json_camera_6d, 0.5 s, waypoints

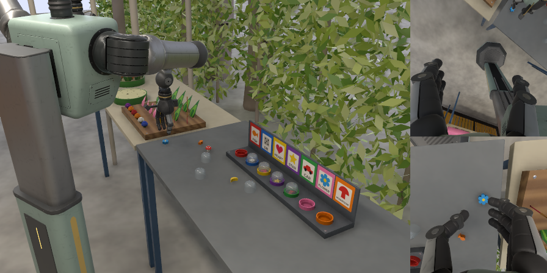R -176 -37 1722, -1 89 45, -45 -41 80, 36, tips 0 -28 145, 23 26 147, 0 26 147, -23 26 146. L -490 -345 1501, 2 91 42, 83 22 -52, 126, tips 0 76 145, 23 -74 147, 0 -74 147, -23 -74 147. Base. Camera 780, -2 -90 -43
{"right": {"position": [-0.176, -0.037, 1.722], "rotation": [-0.893, 0.195, -0.406, -0.450, -0.406, 0.796], "gripper": 0.036, "thumb": [0.000, -0.028, 0.145], "index": [0.023, 0.026, 0.147], "middle": [0.000, 0.026, 0.147], "ring": [-0.023, 0.026, 0.146]}, "left": {"position": [-0.490, -0.345, 1.501], "rotation": [0.559, -0.358, 0.748, 0.829, 0.216, -0.516], "gripper": 0.126, "thumb": [0.000, 0.076, 0.145], "index": [0.023, -0.074, 0.147], "middle": [0.000, -0.074, 0.147], "ring": [-0.023, -0.074, 0.147]}, "base": [0.000, 0.000, 0.000]}

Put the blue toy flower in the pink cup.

{"right": {"position": [-0.187, -0.024, 1.741], "rotation": [-0.889, 0.205, -0.410, -0.458, -0.407, 0.790], "gripper": 0.036, "thumb": [0.000, -0.028, 0.145], "index": [0.023, 0.025, 0.146], "middle": [0.000, 0.025, 0.146], "ring": [-0.023, 0.026, 0.147]}, "left": {"position": [-0.490, -0.345, 1.501], "rotation": [0.559, -0.358, 0.748, 0.829, 0.216, -0.516], "gripper": 0.126, "thumb": [0.000, 0.076, 0.145], "index": [0.023, -0.074, 0.147], "middle": [0.000, -0.074, 0.147], "ring": [-0.023, -0.074, 0.147]}, "base": [0.000, 0.000, 0.000]}
